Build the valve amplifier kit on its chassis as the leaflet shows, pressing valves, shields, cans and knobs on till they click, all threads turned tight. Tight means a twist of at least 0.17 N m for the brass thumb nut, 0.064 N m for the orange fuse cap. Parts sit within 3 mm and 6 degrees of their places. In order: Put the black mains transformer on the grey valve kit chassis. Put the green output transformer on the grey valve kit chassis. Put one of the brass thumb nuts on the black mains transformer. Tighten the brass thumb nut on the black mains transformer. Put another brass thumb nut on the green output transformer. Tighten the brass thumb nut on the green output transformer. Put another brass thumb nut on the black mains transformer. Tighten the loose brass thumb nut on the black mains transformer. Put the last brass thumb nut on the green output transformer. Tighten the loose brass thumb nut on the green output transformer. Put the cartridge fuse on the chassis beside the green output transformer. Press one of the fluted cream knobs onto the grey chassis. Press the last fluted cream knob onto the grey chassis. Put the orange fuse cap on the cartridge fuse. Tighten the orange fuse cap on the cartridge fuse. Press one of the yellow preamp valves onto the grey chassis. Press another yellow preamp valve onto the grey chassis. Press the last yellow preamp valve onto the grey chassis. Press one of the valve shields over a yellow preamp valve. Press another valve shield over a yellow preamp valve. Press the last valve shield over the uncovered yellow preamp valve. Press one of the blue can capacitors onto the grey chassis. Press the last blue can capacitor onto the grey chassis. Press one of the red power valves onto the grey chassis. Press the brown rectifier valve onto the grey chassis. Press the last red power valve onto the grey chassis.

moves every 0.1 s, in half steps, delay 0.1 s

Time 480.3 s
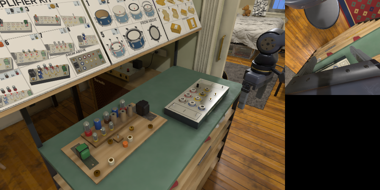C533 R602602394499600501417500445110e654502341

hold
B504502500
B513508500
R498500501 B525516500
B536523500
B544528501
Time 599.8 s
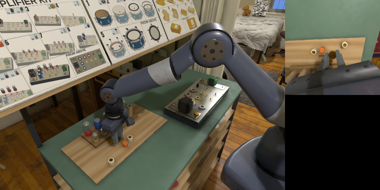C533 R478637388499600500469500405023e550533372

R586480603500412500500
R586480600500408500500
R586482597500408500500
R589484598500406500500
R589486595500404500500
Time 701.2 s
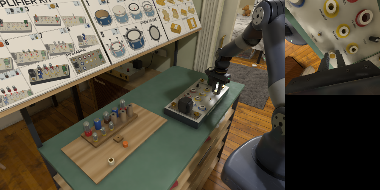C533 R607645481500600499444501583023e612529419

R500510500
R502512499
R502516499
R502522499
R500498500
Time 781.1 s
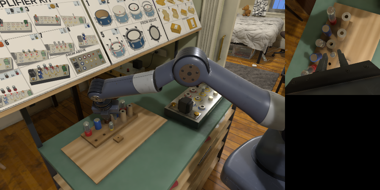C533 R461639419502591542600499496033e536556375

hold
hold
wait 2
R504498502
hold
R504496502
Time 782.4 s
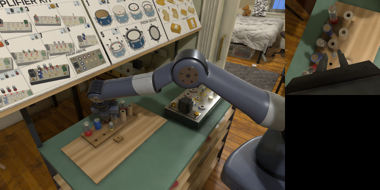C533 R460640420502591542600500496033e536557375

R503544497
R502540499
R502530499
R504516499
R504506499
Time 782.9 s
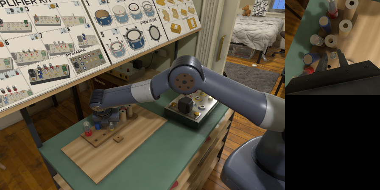C533 R460650419502591542600500496033e534562375

hold
hold
R502498499500502500476
hold
hold
hold
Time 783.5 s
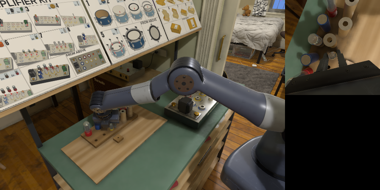C533 R460651419502591542600500495021e534563375

hold
hold
R503494500
R503484500
R503476500
R503472500
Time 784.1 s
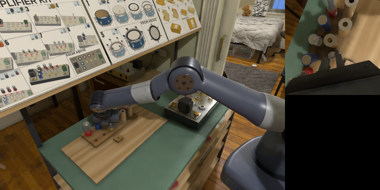C533 R460650419502591542600500495020e534562375

R503476500
R503486500
hold
hold
R509472498
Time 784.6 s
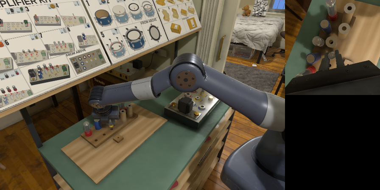C533 R460646419502591542600500495020e535560375

R519446497
R546422493504500499500
R579418489509502498500
R608420488510504499500
R623436491510506499500
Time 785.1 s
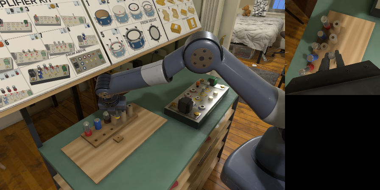C533 R472630418502589546600500495020e543543373

R631448498512508498500
R633458501510508497500
R637468508509508498500
R639474517507508499500
R638480525506508498500
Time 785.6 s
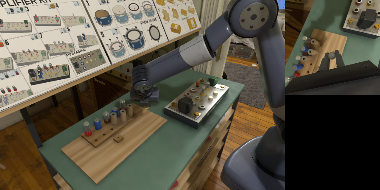C533 R511618419506584554599501488020e571515368

R635484534503508497500
R631490547502508499500
R627494561500508500500
R616502570497508500500
R609506581494508499500
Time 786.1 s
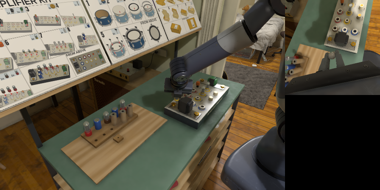C533 R542615430509583554598501482020e587507369

R603514589493508501500
R594520594491508502500
R587528602490508501500
R581536604488508502500
R568550597490506503500
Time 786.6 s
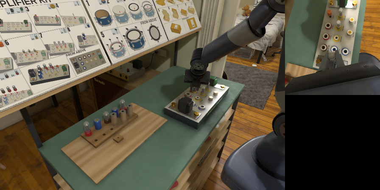C533 R570622458512588545597500474020e596509384

R556562589491506502500
R536562561494504502500
R518556531
R507536512500500500500
R501516504
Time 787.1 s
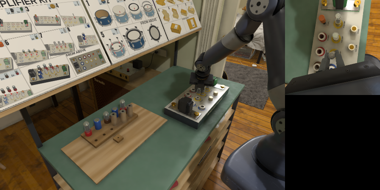C533 R579636471512591540596500471020e595516399

hold
hold
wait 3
R500500497
hold
R500500497
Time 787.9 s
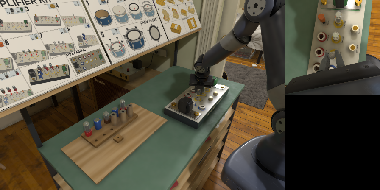C533 R578637472512591540596500471020e594518401

hold
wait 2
R502502499
R500506497
R499508498
R500510500
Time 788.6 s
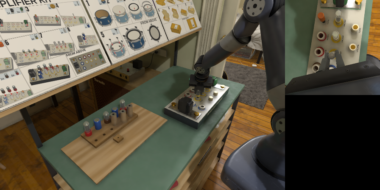C533 R578638471512591540596500471020e594518401

R502510499
R502510499
R502512499
R502512499
R502512499
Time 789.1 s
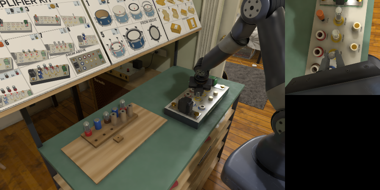C533 R578641472512591541596500471020e593519403

R502516499
R502522499
R502526499
R500500500500500500500
hold
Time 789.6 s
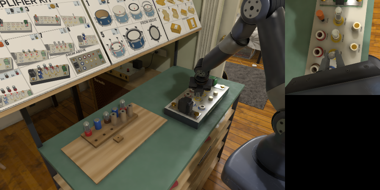C533 R578641471512590541596500471020e593520403

hold
hold
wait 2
R500496500498500501500
R500494500
hold
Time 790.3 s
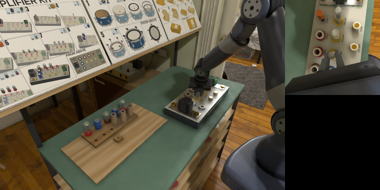C533 R578641471512591541596501471020e593519403

R500494500499500498500
hold
hold
R502498499500500500500
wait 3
R502498499500500500522
hold
hold
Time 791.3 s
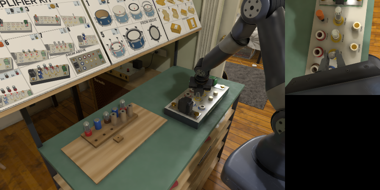C533 R578641472512590541596501471027e593519403

R502500499
hold
R500488497
R499474496499500498500
R497458490499498498500
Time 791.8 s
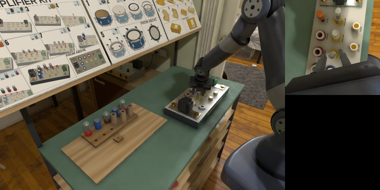C533 R578639471512591541596500471042e593519402

R493446485499492498500
R476440478498478501500
R459444472494460502500
R428468466491440502500
R396498462490428501500
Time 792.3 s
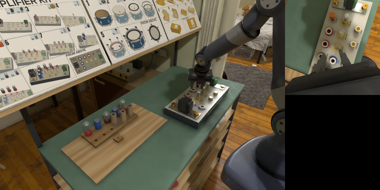C533 R571625466503592540600500493042e597512392

R377516465492430499500
R371524467492442499500
R368524467492452499500
R368522470493462498500
R368518470493468498500
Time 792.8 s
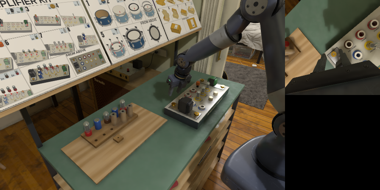C533 R537630457485595529589499546042e587515392

R369516471494472499500
R368514472496476498500
R369514474496480498500
R372514474496482498500
R380512475496484498500
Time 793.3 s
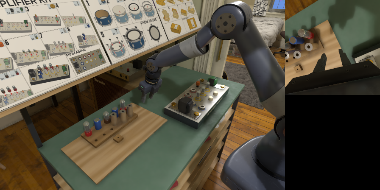C533 R498635449482596520574500567042e564530394

R400508480499486498500
R428506485500490500500
R461502491
hold
R501496502
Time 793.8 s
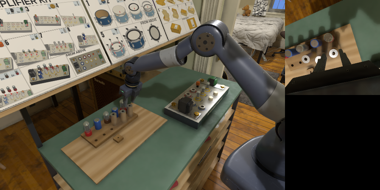C533 R481636445482597518569499572042e554540394

hold
hold
R503506500
R505516503
R505528503498500501500
